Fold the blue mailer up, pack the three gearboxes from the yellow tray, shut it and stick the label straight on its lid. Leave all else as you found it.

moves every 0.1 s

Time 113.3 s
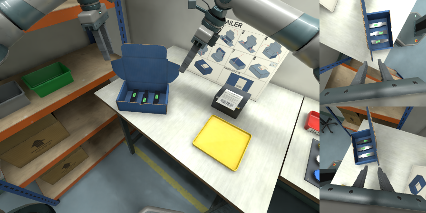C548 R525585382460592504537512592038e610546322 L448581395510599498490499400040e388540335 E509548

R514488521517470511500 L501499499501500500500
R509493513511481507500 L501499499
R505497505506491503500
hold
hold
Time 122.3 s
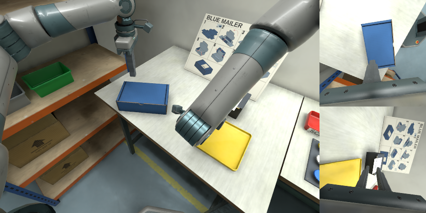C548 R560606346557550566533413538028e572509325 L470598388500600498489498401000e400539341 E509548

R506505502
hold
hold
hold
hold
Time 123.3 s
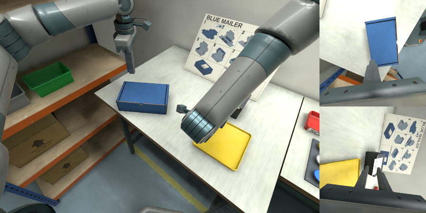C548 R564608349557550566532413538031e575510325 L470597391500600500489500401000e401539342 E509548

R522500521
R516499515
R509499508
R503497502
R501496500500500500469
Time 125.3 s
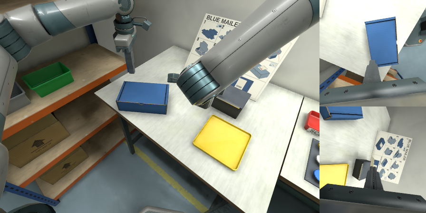C548 R548584358543558569527418551000e581486311 L470597391500600500489500401000e401539342 E509548

R423502524490478504500
R422503524491478505500
R422504524491478505500
R422505523492479505500e481513512
R422506522494480505500e476515513
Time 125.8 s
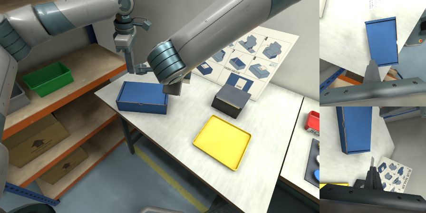C548 R517586367519569570514428567000e573489314 L469597391500600500489500401000e400539342 E509548

R424508519496484504500e468518514
R428511515497488503500e461521515
R436512511e458521513
R448513507e460520511
R466509503e472514507
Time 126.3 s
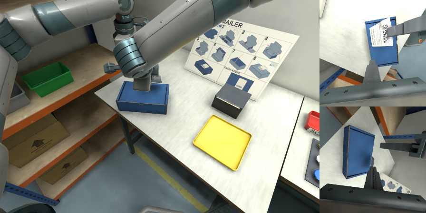C548 R490591373509572569507431572000e557495319 L470597391500600500489500401000e401538342 E509548

hold
hold
R499499499
R500499499500499501500
hold
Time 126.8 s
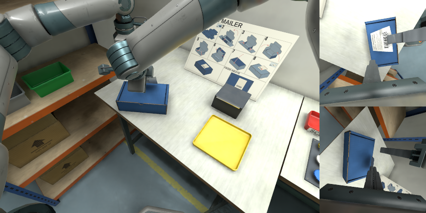C548 R487592373508572569507430572000e553497320 L470597391500600500489500401000e401539342 E509548

hold
hold
R501509496 L516504494
R501520493 L532509489
R500528487 L545514486
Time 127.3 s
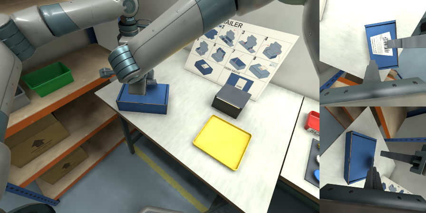C548 R487595372507572569507431572000e553498321 L475599389500600500489500401000e403539343 E509548

R500530484 L547517485500499500500e532507512
R499530483 L540524484
R499530485e486519507 L530530483
R499522490 L518532487
L509527492
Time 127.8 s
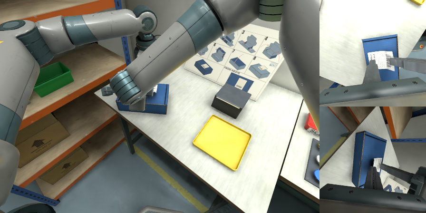C548 R487607367507572569507430571000e548505323 L488610384500600500490500401000e412544346 E509548

L504517497
R501500498500500500514 L502508498
hold
hold
hold
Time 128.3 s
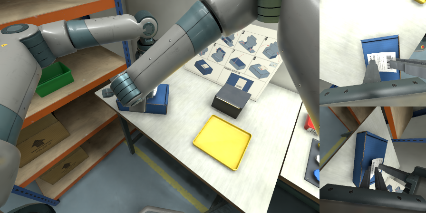C548 R487607367507572569507430571014e548506324 L489612384500600501490501400000e412546347 E509548

R502497497 L501502498
R508490485 L500496495
R517483472 L500489489
R532479467 L498488479
R547479470 L498491472
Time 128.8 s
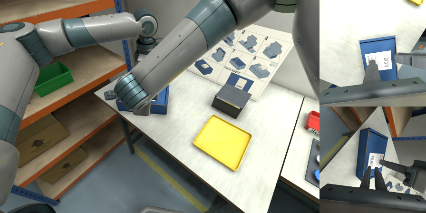C548 R491604360507572569507430571014e552501322 L489610381500600500490500401000e411545346 E509548

R556481475e548478490 L498503476
R561482479e552478487 L499513486
R562483480 L500514494
R559484481 L500507497
R543488486 L500496495
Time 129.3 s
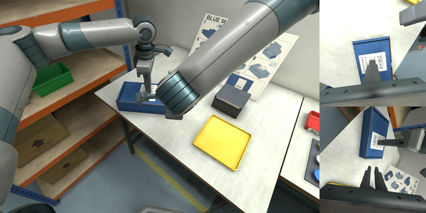C548 R516596351507572569507430571014e572493317 L488612375500600501490501401000e408546345 E509548

R524493492500501500530 L499489489
L498488480e495492498
R502499498500501499540 L497490473e492493497
R501499498500500499531 L497503476e495499498
R501499499500500500540 L499514485e496509499
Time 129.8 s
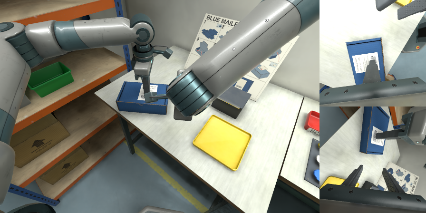C548 R520595350507572569507430571075e578491315 L487610368500600501490501400000e406544344 E509548

R501499499500500500530 L500515494e499510500
hold
hold
L501503499
L502495498
L505488497
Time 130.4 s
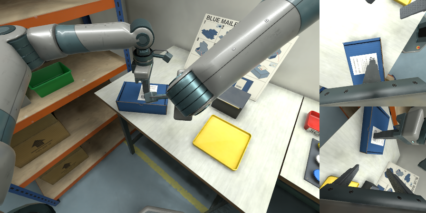C548 R520595350507572569507430571105e578491315 L487613367500600500490500401000e405546344 E509548

L514485494
L521489492
L519502492
L512513495
L505515498
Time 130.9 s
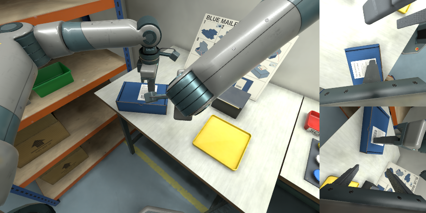C548 R520595350507572569507430571105e578491315 L492611365500600500490500400000e410545346 E509548

L500505499
L494480499
L484458498500500500530e486476494
L465448497
R500499499 L446452494500500500540
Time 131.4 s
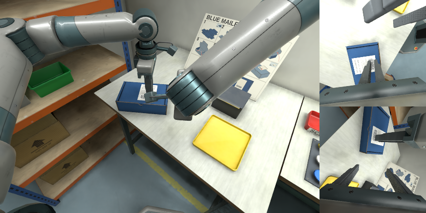C548 R520595350507572569507430572105e578491315 L488603365500600500490500401028e406541344 E509548

L432461493500500500540
L430467493500500500540
L449477495499500501537
L472487497
L491495498
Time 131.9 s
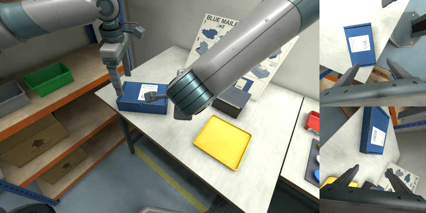C548 R520595350507572569507430571105e579491315 L466591363501600500490500400105e387536335 E509548

L499498499500500501500
hold
hold
hold
hold
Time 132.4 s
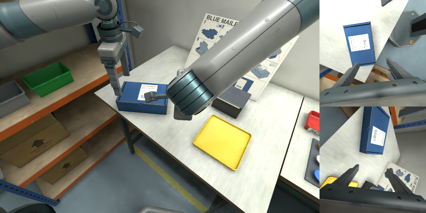C548 R520595350507572569507430572105e578491315 L465591363500600500490500400105e387536334 E509548

hold
hold
hold
hold
hold
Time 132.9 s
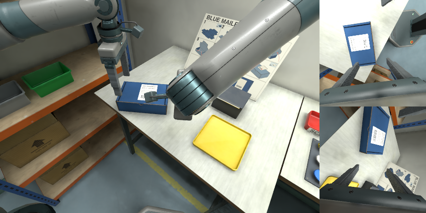C548 R520595350507572569507430571105e578491315 L465591363500600500490500400105e387536334 E509548

hold
hold
hold
hold
hold
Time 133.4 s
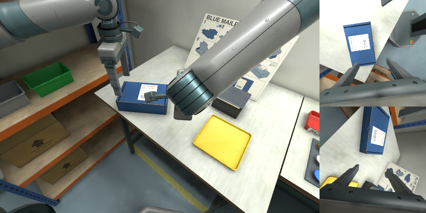C548 R520595350507572569507430571105e578491315 L465591363500600500490500400105e387536334 E509548

done
